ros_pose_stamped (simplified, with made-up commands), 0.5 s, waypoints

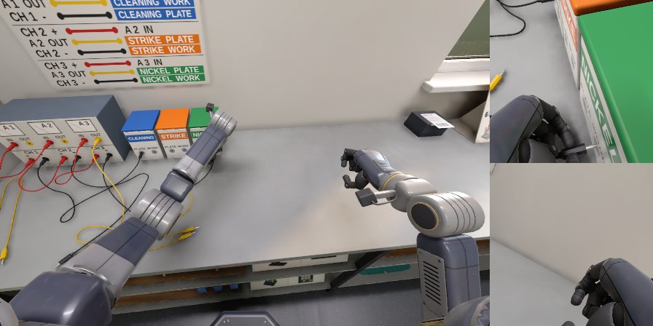R 470 -273 178, 48 15 -87, 88 0 48, 10, tips 17 29 107, 18 65 108, 7 44 74, -10 40 66, -21 39 60. L 692 123 37, 49 -24 -84, 20 -91 37, 0, tips 18 -35 106, 19 -56 108, 7 -44 66, -10 -42 59, -21 -41 53. Base. Head 0 46. Camera 114 -1 581, 70 0 -72, 0 -100 0
right_pose: {position: {x: 0.4698, y: -0.2728, z: 0.1777}, orientation: {x: 0.670, y: 0.696, z: 0.228, w: 0.124}}
right_gripper: {position: 0.0099}
right_thumb: {thumb_x: 0.0172, thumb_y: 0.0292, thumb_z: 0.1065}
right_index: {index_x: 0.0178, index_y: 0.0647, index_z: 0.1080}
right_middle: {middle_x: 0.0065, middle_y: 0.0436, middle_z: 0.0739}
right_ring: {ring_x: -0.0102, ring_y: 0.0399, ring_z: 0.0664}
right_little: {little_x: -0.0213, little_y: 0.0388, little_z: 0.0599}
left_pose: {position: {x: 0.6923, y: 0.1227, z: 0.0368}, orientation: {x: 0.947, y: 0.145, z: 0.236, w: 0.161}}
left_gripper: {position: 0.0002}
left_thumb: {thumb_x: 0.0181, thumb_y: -0.0348, thumb_z: 0.1064}
left_index: {index_x: 0.0191, index_y: -0.0562, index_z: 0.1084}
left_middle: {middle_x: 0.0065, middle_y: -0.0438, middle_z: 0.0660}
left_ring: {ring_x: -0.0104, ring_y: -0.0417, ring_z: 0.0586}
left_little: {little_x: -0.0214, little_y: -0.0408, little_z: 0.0530}
base: {forward: 0.0000, left: 0.0000, turn_left: 0.000}
head: {pan: -0.001, tilt: 0.799}

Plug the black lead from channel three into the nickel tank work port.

right_pose: {position: {x: 0.4700, y: -0.2726, z: 0.1776}, orientation: {x: 0.670, y: 0.696, z: 0.228, w: 0.124}}
right_gripper: {position: 0.0101}
right_thumb: {thumb_x: 0.0173, thumb_y: 0.0291, thumb_z: 0.1065}
right_index: {index_x: 0.0169, index_y: 0.0653, index_z: 0.1079}
right_middle: {middle_x: 0.0065, middle_y: 0.0443, middle_z: 0.0733}
right_ring: {ring_x: -0.0102, ring_y: 0.0399, ring_z: 0.0663}
right_little: {little_x: -0.0210, little_y: 0.0388, little_z: 0.0599}
left_pose: {position: {x: 0.6955, y: 0.1223, z: 0.0372}, orientation: {x: 0.948, y: 0.146, z: 0.232, w: 0.160}}
left_gripper: {position: 0.0000}
left_thumb: {thumb_x: 0.0201, thumb_y: -0.0458, thumb_z: 0.1004}
left_index: {index_x: 0.0212, index_y: -0.0451, index_z: 0.1014}
left_middle: {middle_x: 0.0065, middle_y: -0.0448, middle_z: 0.0651}
left_ring: {ring_x: -0.0104, ring_y: -0.0427, ring_z: 0.0578}
left_little: {little_x: -0.0214, little_y: -0.0408, little_z: 0.0522}
head: {pan: -0.001, tilt: 0.801}
